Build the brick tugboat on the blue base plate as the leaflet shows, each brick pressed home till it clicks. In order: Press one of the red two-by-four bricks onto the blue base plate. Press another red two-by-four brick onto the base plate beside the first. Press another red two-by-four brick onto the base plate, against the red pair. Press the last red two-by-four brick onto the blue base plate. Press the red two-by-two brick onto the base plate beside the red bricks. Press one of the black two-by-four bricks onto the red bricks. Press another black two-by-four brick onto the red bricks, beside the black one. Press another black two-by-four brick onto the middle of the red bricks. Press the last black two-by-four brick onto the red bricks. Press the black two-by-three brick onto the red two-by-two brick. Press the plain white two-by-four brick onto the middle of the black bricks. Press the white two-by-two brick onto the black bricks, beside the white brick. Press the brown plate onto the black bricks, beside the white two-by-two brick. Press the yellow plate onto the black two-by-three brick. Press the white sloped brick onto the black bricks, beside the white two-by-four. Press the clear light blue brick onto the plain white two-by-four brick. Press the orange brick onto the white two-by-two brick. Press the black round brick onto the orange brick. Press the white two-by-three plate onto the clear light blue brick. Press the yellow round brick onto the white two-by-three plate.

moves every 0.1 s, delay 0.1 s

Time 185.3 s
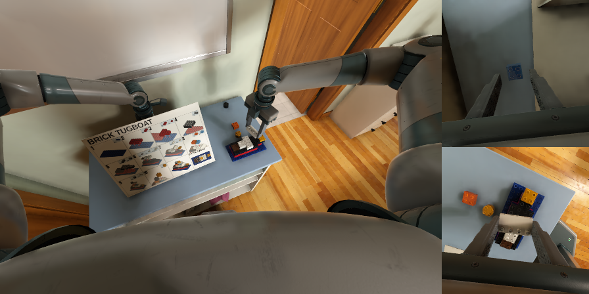C561 R539650353500600500548500412063e616554332 L421668363500600500547500412056e369554314 E495561

R508525493500518500500
R504524496500510500500
R502516498
hold
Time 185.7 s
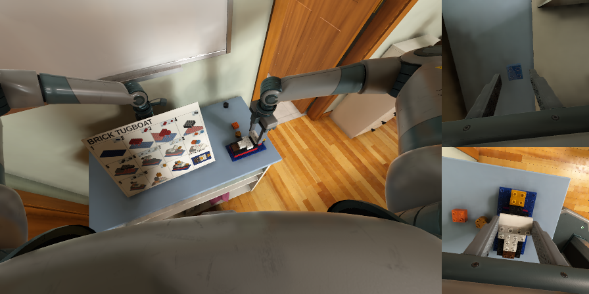C561 R540657352500600500537500407063e617559331 L421668363500600500547500412056e369554314 E495561

hold
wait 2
R500500499
hold
R499500499
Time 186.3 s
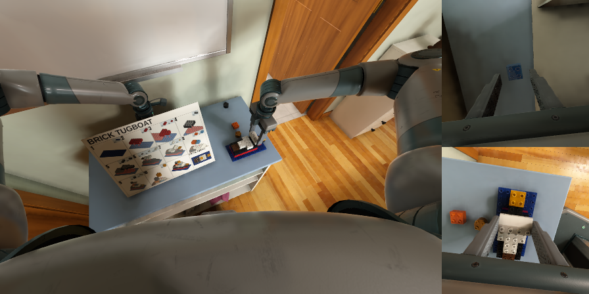C561 R540658352500600500537500407063e617559331 L421668363500600500547500412056e369554314 E495561

hold
hold
hold
R499504500
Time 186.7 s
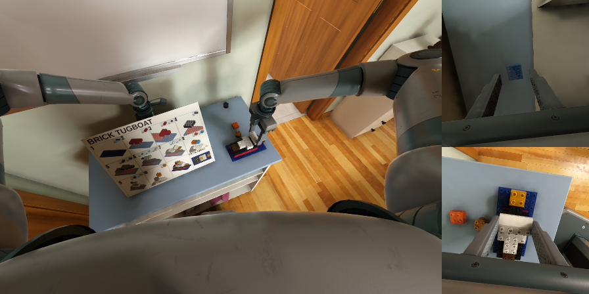C561 R540658352500600500537500407063e617559331 L421668363500600500547500412056e369554314 E495561

R498508500
R498511500
R498511499
R498509499
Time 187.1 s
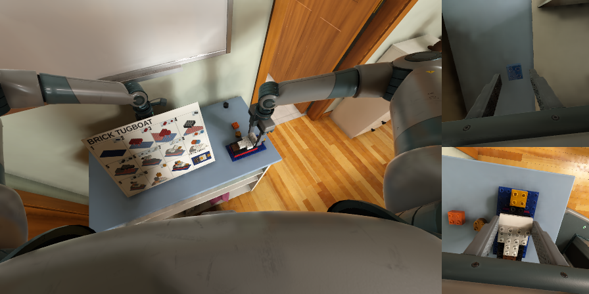C561 R539662352500600500537500407063e616562332 L421668363500600500547500412056e369554314 E495561

R498508498
R499506499
R500506499
R500506499
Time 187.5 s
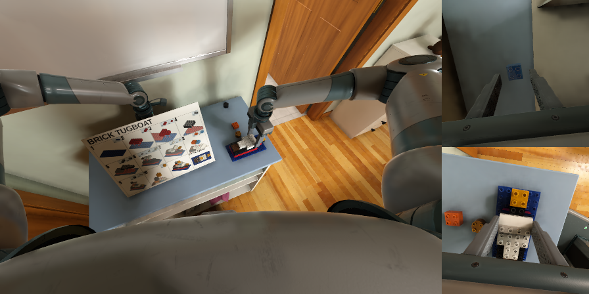C561 R539664352500600500537500407063e615563332 L421668363500600500547500412056e369554314 E495561

R500508499
R500512499
R500515499
R500515499
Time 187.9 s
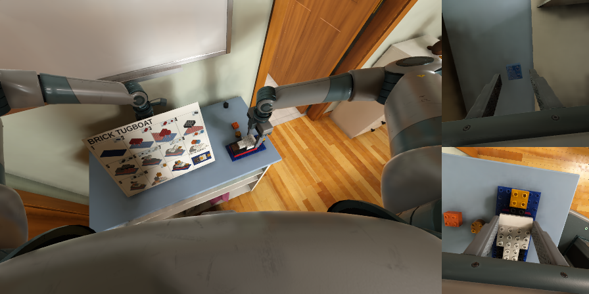C561 R539665353500600500537500407063e614565333 L421668363500600500547500412056e369554315 E495561

hold
hold
R500507499 L501506501500499500500
R500502499e497498502 L501512501
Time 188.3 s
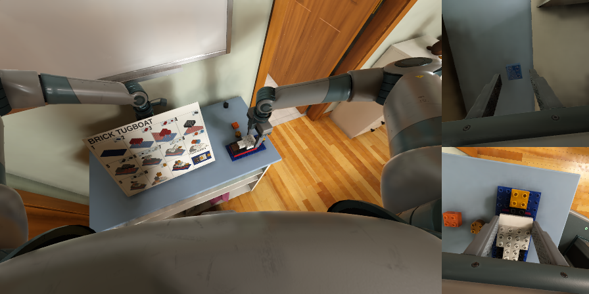C561 R539665353500600500537500407063e614565333 L421668363500600500547500412056e369554315 E495561

R500500499e499498501 L501518501
R500500499500500500515 L500518500500499500500
L499515499
L500510499
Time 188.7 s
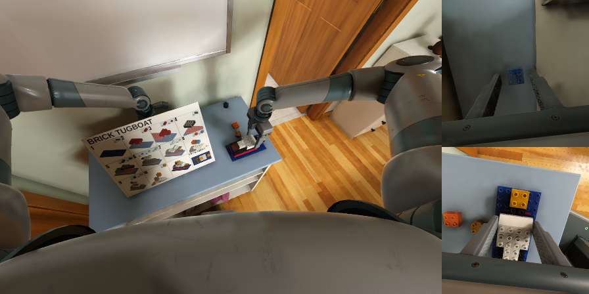C561 R539665352500600500537500407078e614564332 L421675363500600500548500412056e370558315 E495561

hold
L500502499
L500500499
L500500499501500500460
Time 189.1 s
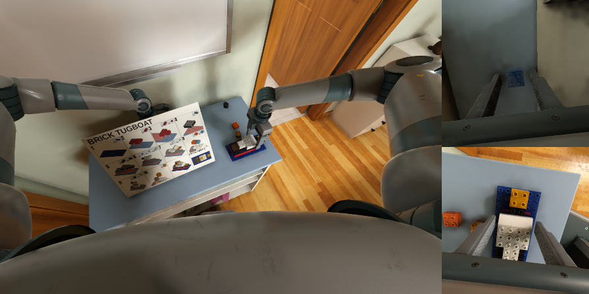C561 R539665352500600500537500407078e614564332 L421676363500600500548500412056e371559315 E495561

L500499499501500500460
L500499499500500500460
L500499499500500500490
L500499499500500500490
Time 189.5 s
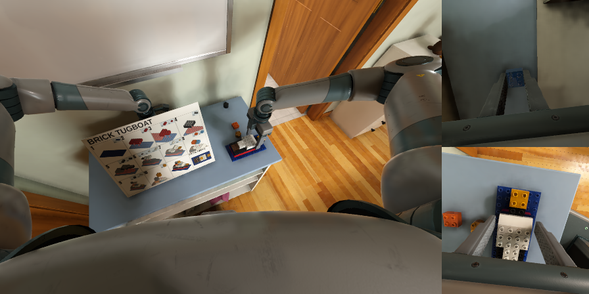C561 R539665352500600500537500407078e614564332 L421676363500600500548500412030e371559315 E495561

L500499499500500500490
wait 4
R500490499 L500488499500499500500
R500481501 L499476499500498500500
R496472513 L494461498501494499500
R492470527 L489452496500490498500
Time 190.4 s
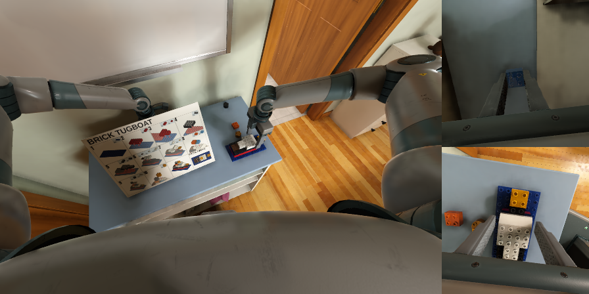C561 R538660353500600500537500407078e615561332 L420670363500600500550500414030e368556313 E495561

R487471546e479481515 L485447496500487497500
R483473559 L485447496500486497500
R481476567 L488451497500487497500
R480478569 L493453497499490498500e489477488
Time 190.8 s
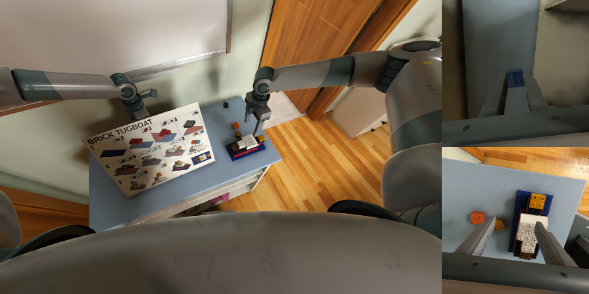C561 R534652369500600500537500407078e606556338 L416654362503600501562499421030e360547306 E495561

R481479570 L499454497499493498500e493475491
R481481568 L504453497499495499500
R483484562e452499516 L510449496
R485487554e451500515 L517443496500500500500
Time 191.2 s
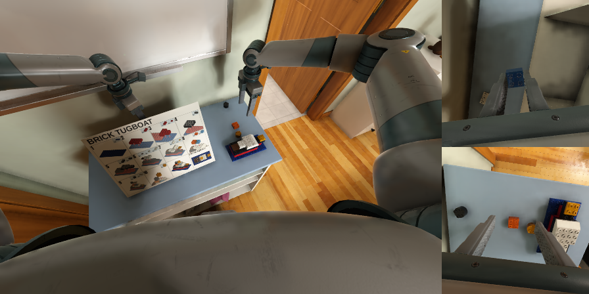C561 R527644396500600499537499407078e591554344 L416635361505600501569497428030e358537302 E495561

R489494542 L528438496500503500500
R493501530 L540436497500505500500
R497503516 L552439498500507501500
L561446498500509501500
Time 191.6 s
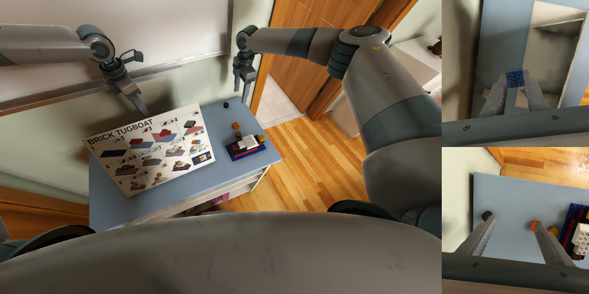C561 R524644407500600499537499407078e580556347 L425617361505600501566498425030e362527305 E495561

L569458495500511501500e543474533
L574469493500511501500e550478536
R501499499 L578482492500510501500e556483538
L580494491500509501500e559491538
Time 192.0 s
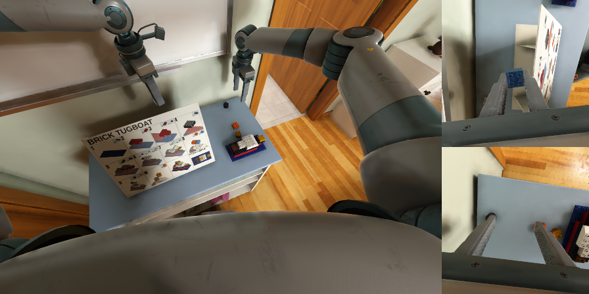C561 R523644408500600500537500407078e580556347 L452603359503600501555499417030e378518316 E495561

L580506490500509501500e563499538
L579516489500508500500e565506536
R500499499 L576527488500507500500
L574534488500506500500
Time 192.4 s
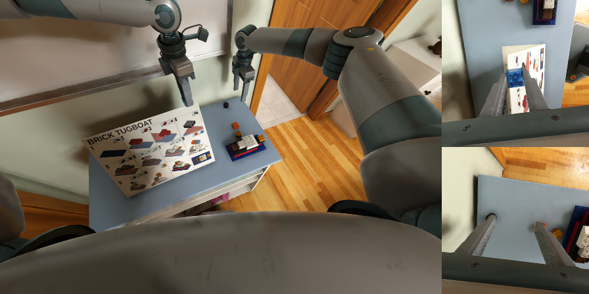C561 R523644408500600500537500407078e580556347 L476606356502600500548499412030e400518329 E495561

L570541489501505500500
L567547490501505500500e567531523
L564552491501504500500e567536519
L561555492501503500500e564538514
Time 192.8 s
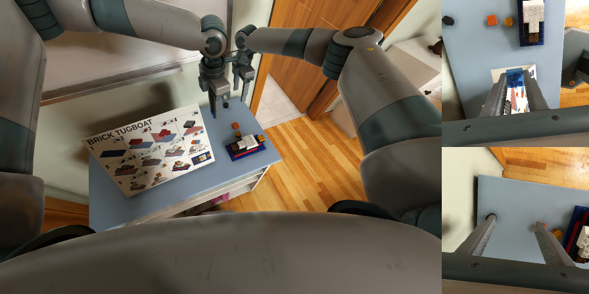C561 R523644408500600500537500407078e579556347 L500620352501600500542500409030e423528337 E495561

L559558492501503500500e563545510
L555560493501503500500e559546505
L549558494
L541553495501502500500
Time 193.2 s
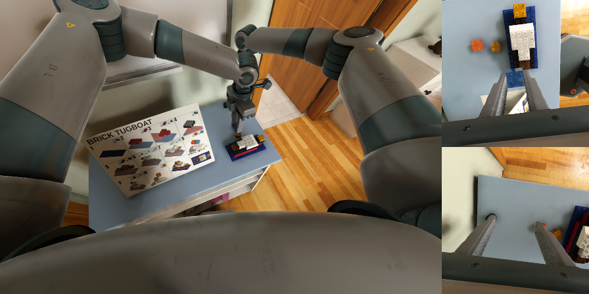C561 R523644408500600500537500407078e579555347 L521640350500600500539500408030e445543339 E495561

L529543496
L518532497
L508519499
hold
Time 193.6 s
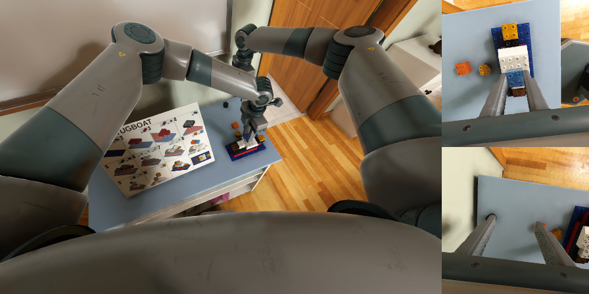C561 R523644408500600500537500407078e579555347 L531655349499600500537501407030e454553338 E495561

hold
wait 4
R499498499 L498499499
hold
L498499499
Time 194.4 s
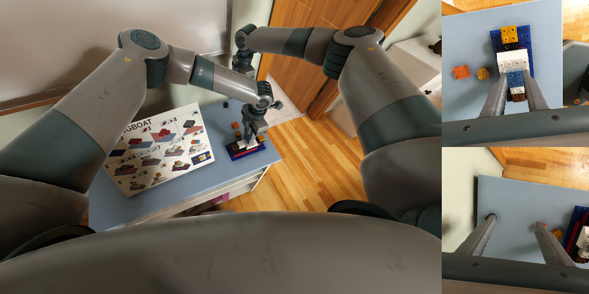C561 R523643408500600500537500407078e579555347 L531656349500600501537501407030e454553338 E495561

R499498498
R499498498
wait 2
L499501500499501500500
L499503500
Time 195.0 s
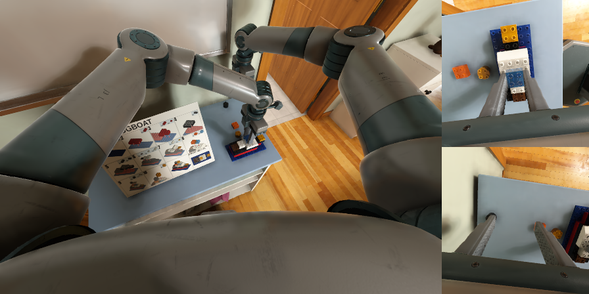C561 R523643408500600500537500407078e579555347 L531657349500600500537500407030e454553338 E495561

L499504499
L499504499
L499503499
L499504499
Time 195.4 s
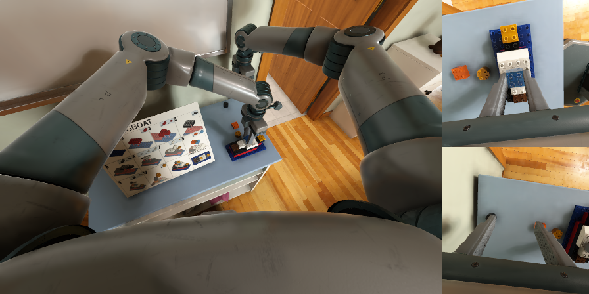C561 R523643408500600500537500407078e579555347 L531658349500600500537500407030e455555338 E495561

L499506498
L499508498e503505499
L499511498
L499515498
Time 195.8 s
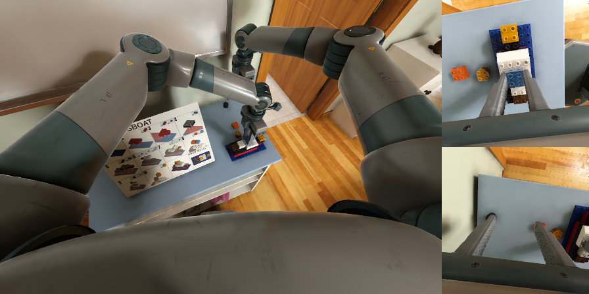C561 R523643408500600500537500407078e579555347 L531659350500600500537500407030e455555338 E495561

L499516498
hold
hold
hold
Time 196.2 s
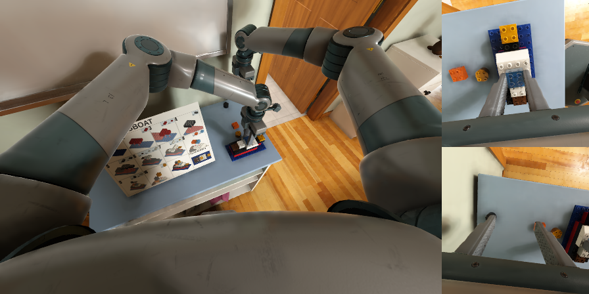C561 R523643409500600500537500407078e579556348 L531660350500600500537500407030e456556339 E495561

hold
L499505499
L499500499
L499499499
L499499499500500499515
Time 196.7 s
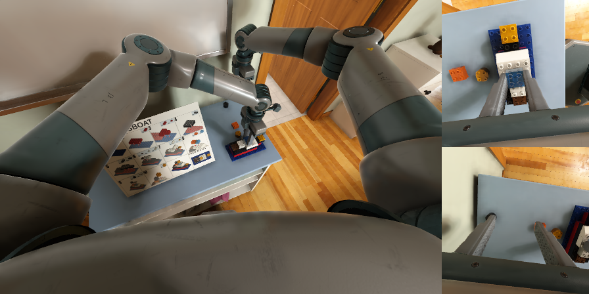C561 R523644408500600500537500407078e579555347 L531660349500600500537500407035e455556338 E495561

hold
hold
hold
L499497499
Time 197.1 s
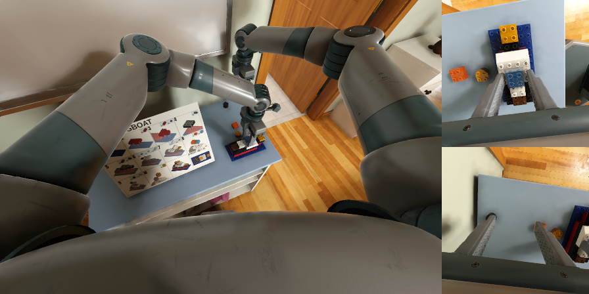C561 R523643408500600500537500407078e579555347 L531660349501600500537500407045e454556338 E495561

L499489499
L497477499
L487464498501498501500
R499500498e495503501 L475454498501495501523e474464504
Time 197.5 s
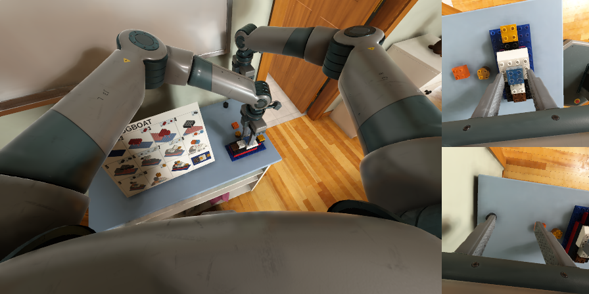C561 R523643408500600500537500407078e579555347 L528652349500600500538500407048e452552339 E495561

R498504492e498503500 L460448496501492501500e459457502
R497510485500499500479 L449446496501490501500e451456501
R496518476500498500500 L442447495501489501500e443455497
R495524468500497500500 L439447495502489501500
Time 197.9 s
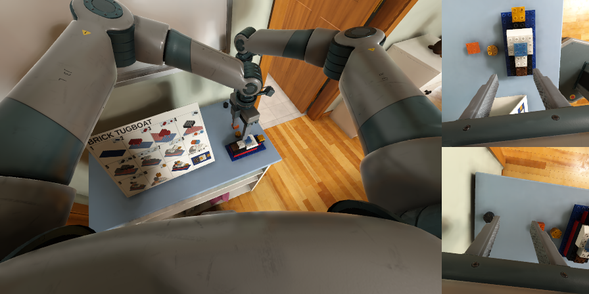C561 R522647405500600500538500407057e581556346 L514636348499600502547502412068e437536339 E495561

R494532459500497500500 L437449495502489501500
R493536455500497500500 L435451495502489501500
R493537456500497500500 L433455495501488501500
R493534462 L431457495501488500500e435470475
